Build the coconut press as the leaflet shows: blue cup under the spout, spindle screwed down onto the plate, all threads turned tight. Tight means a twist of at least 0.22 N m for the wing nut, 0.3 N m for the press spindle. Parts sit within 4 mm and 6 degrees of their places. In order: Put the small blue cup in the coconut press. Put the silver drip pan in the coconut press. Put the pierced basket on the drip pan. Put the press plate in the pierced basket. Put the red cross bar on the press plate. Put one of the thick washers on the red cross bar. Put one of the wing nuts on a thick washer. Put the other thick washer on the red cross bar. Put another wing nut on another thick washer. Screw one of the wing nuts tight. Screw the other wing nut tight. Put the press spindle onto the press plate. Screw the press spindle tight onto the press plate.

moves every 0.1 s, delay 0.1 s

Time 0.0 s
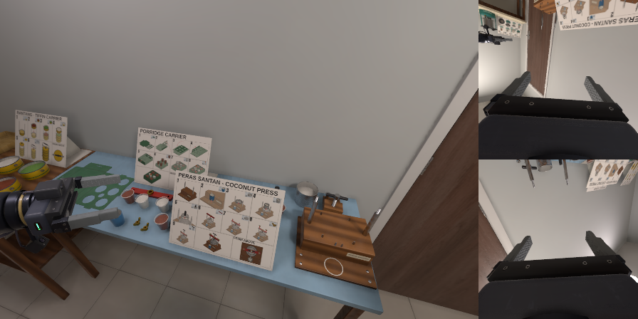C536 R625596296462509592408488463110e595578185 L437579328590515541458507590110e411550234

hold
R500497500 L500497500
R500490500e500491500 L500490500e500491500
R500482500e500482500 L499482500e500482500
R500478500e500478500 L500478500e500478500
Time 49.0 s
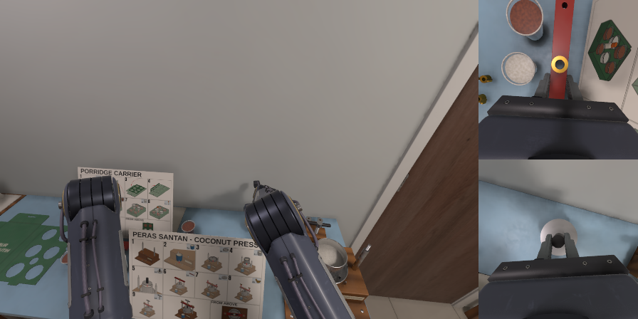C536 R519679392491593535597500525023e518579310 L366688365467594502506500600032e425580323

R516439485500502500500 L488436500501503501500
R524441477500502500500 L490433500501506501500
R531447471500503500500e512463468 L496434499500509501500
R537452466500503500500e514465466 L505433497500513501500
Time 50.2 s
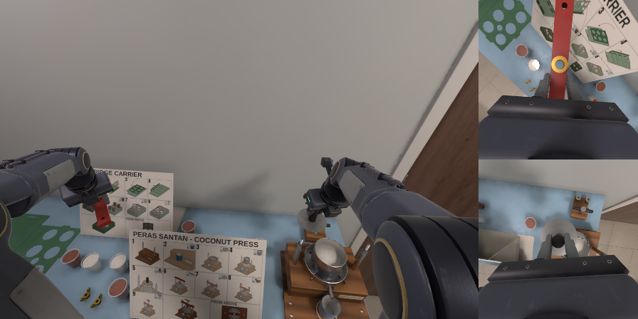C536 R562625352496593536599500512023e541538265 L392626361482594528584500555032e427542277

R534515468 L556483495500537500500
R523531479500502499500 L555484497500536501500
R513540488 L555485499501536500500
R506535494 L555485500501537500500
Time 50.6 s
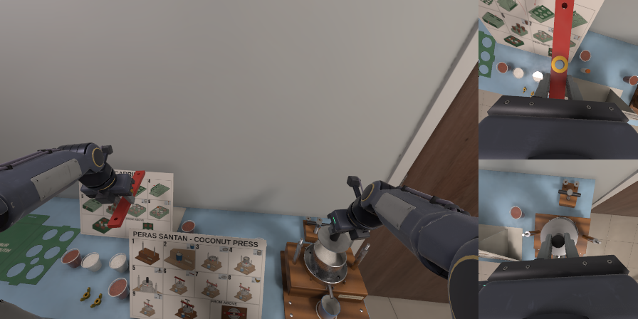C536 R574634341497593536600500508023e550536259 L416620360499594534600500501032e426541266

R502522497 L554484500501536500500
R501510498 L556484501500536500500
L556484502500537499500
R500499499 L556484503501537499500
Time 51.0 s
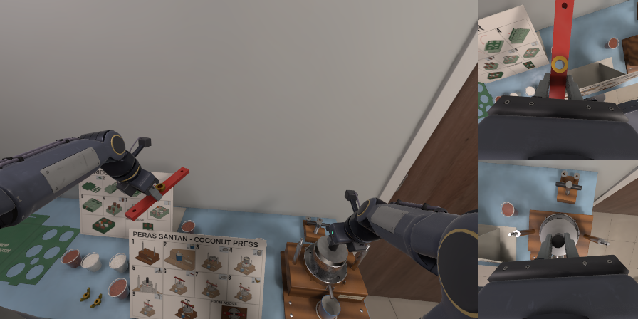C536 R575643340498593536600500508023e554537264 L436614360515594530589500454032e426540266

L558484504501537499500
L559489505501536500500
L560495506501535500500
L560507505500532499500
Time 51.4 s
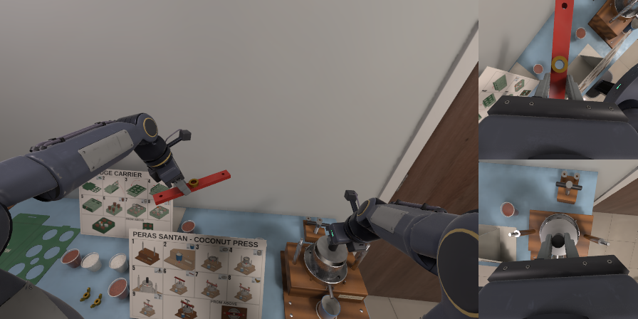C536 R575643340497593536600500508023e554537264 L461609362529594517551500414032e430541276

L556520503500528499500
L551533502501523499500
L545541501501518499500
L538548500500514499500
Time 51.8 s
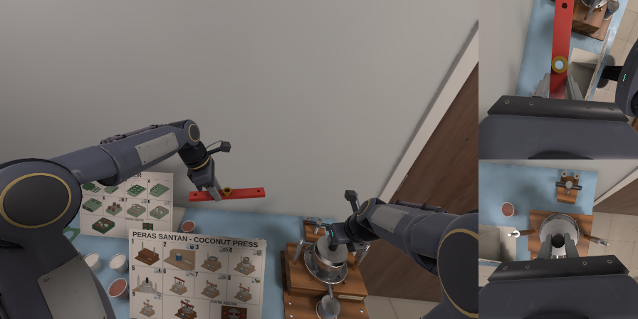C536 R575643340497593536600500508023e553537264 L488620364533594502506500400032e437545291

L533554499500510499500
L527556499501506499500
L522556498501503499500
L517553498500502499500
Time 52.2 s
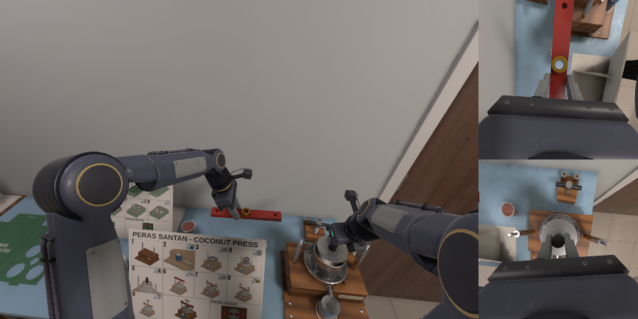C536 R575643340497593536600500508023e553537264 L502644364533594497491500400032e444552305

L513546498
L509533498
L505520498
L501509499
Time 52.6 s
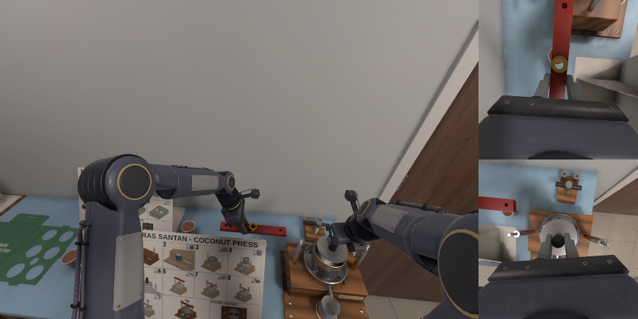C536 R575643340497593536600500508023e553537264 L507662363534594496490500401032e449560314

L499501499
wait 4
L499498499
R499498499
L499498499
hold
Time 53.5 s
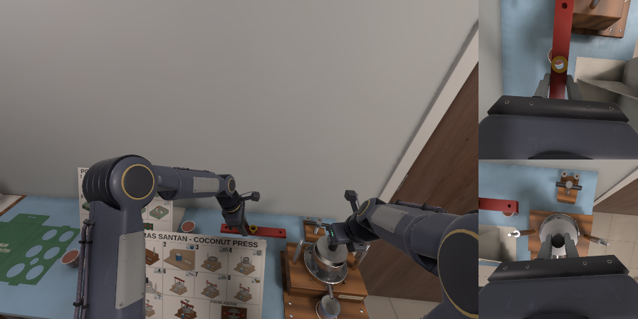C536 R575643340497593536600500508023e553537264 L507664364534594497490500400032e450561316

hold
R500505499
R500511499
R500515499
R500517499 L500498499500500499500
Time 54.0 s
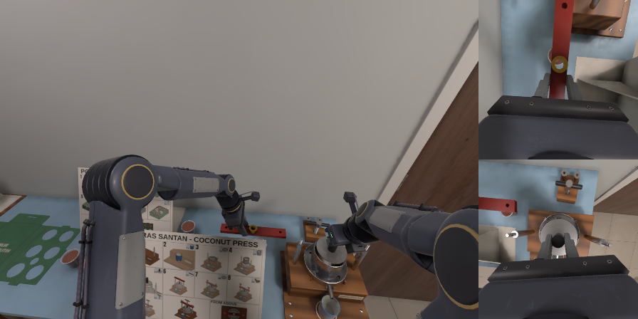C536 R575646340497593536600500508023e554538266 L507664364534594497490500400032e450561316

R500518498
R499516498499500500500
R499512498
R499507499
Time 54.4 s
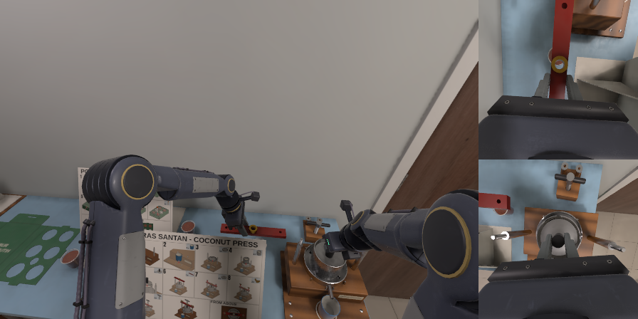C536 R575654340498594535600500508023e556540272 L507664364534594497490500400032e449561316

R500503499
hold
hold
hold
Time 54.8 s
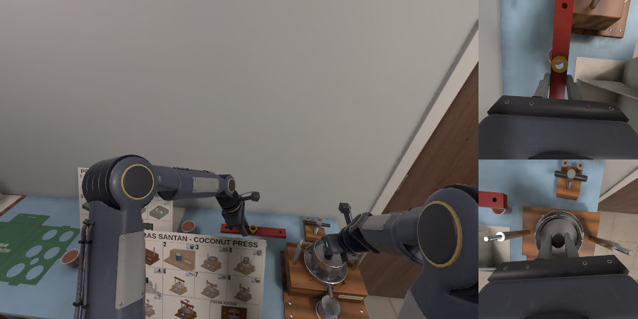C536 R575656340497594535600500508023e558540274 L507664364534594497490500400032e450561316

R499500499500500500515
hold
hold
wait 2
R500499498
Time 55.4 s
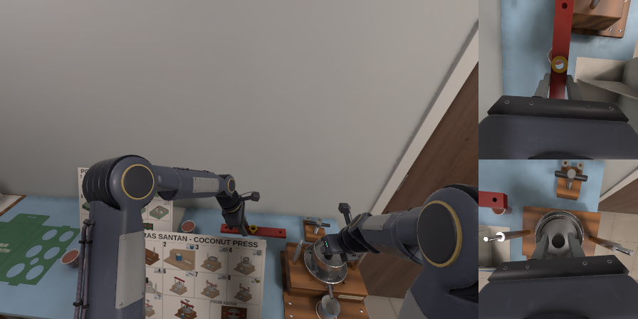C536 R575657340497594535600500508038e558540274 L507664364534594497490500400032e450561316

R500495497
R500487494e493496490
R501481492e492495484 L499493499
R501479492 L500484498
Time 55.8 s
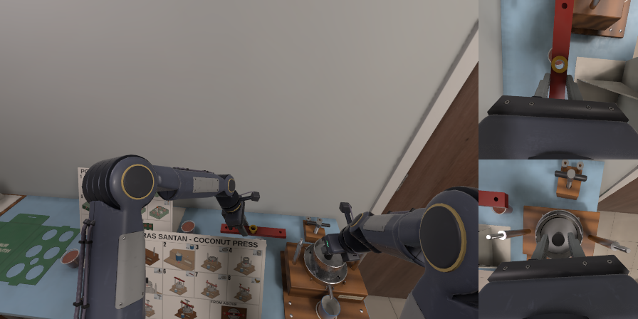C536 R575654339497594535600500508038e556539272 L507664364534594497490500400032e450561316

R507479496500501499500 L506473496
R516478502500503498500 L515464493
R527475509501505496500 L526461489
R538471515501506495500 L539461484e520487485
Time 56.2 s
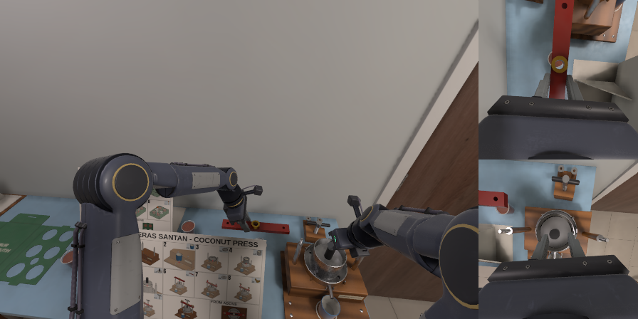C536 R579645338499594535600499506038e554537265 L510654362534594497491500400032e450557312

R543470519501507494500 L548466481
R548468521501508494500 L554470478
R545470520502507494500e496506520 L554477478
R539474517502506494500e498506520 L555480477
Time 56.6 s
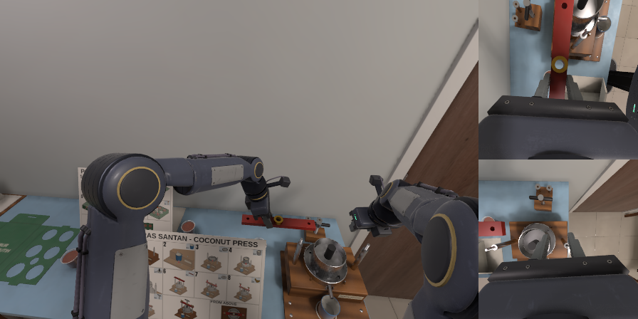C536 R596632346510593536599491495038e552538269 L530640355534594497491500400032e460552306

R530479514501505495500e500506517 L557482476
R521485509501504497500e501505512 L556485477
R512491504 L551491479
R503496501501501499500 L542497482
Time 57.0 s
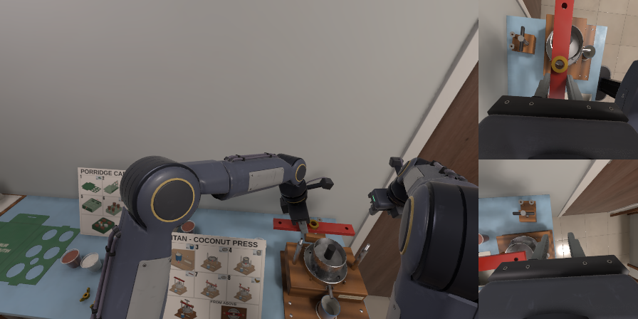C536 R609624352518591536598485488038e552541275 L551634347533594497491500400032e475553303

L530504487
R498499499 L515509493
L504508498
L500503498
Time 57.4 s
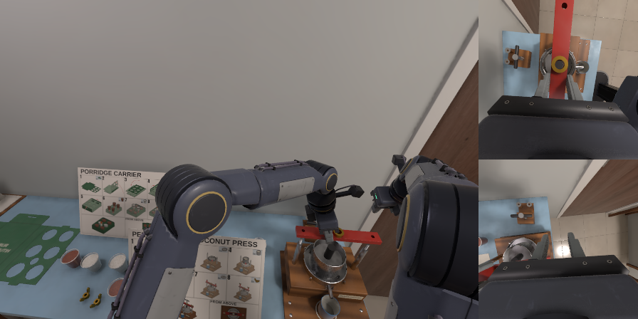C536 R611623353520591537598484487038e552541276 L568635340533594497491500400032e484557302

hold
hold
hold
hold
L498497500
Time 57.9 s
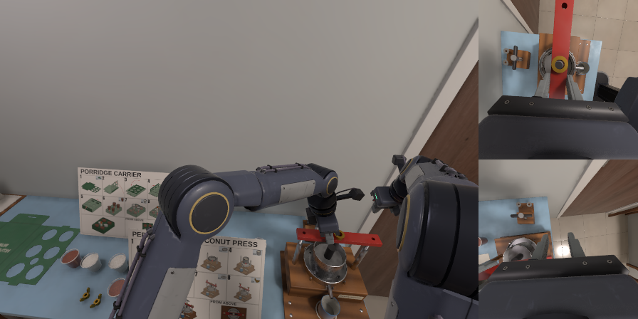C536 R611623353520591537598484487038e552541276 L568637340534594497490500400032e485557302

R498498499
hold
L498498499
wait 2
L498504499
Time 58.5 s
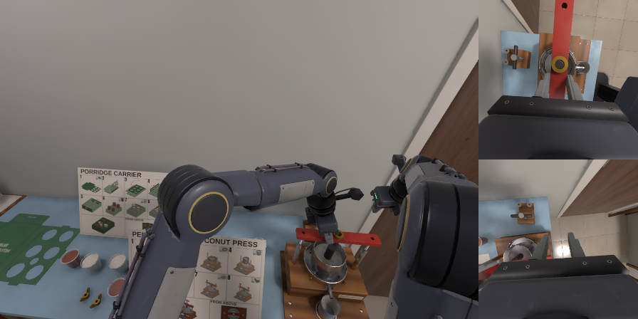C536 R611623353520591537598484487038e552541276 L568637340534594497490500400032e485557303

L498512499500500498500
L498518498
L499518498
L499514499
